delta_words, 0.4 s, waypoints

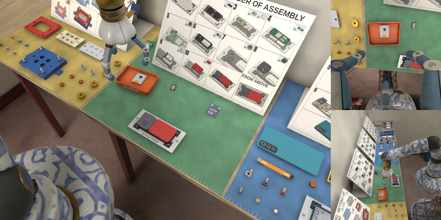R -126 498 533, 0 100 0, 54 0 -84, 103, tips 0 -60 147, 51 30 147, -52 30 146. Base. Camera 647, -1 81 59, 100 1 0

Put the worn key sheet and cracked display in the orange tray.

done
